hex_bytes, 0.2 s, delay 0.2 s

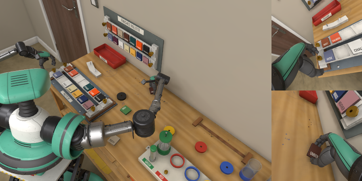R 105 1026 962, 0 100 1, -19 -1 98, 46, tips 15 16 125, 23 77 126, 6 77 125, -10 41 58, -21 40 52. L -564 928 1076, 0 100 -1, -56 -1 -83, 58, tips 15 -10 125, 24 -84 126, 6 -83 125, -10 -40 66, -22 -39 59. Base. Camera 1042, -1 73 68, 100 1 0

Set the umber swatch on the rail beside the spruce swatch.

81880C70B80180180EADD80B8227F58017F37F68008008007FF80E7F47FA80D7F4800800800800800800651800800800800800800800800800800800800800800800800800800
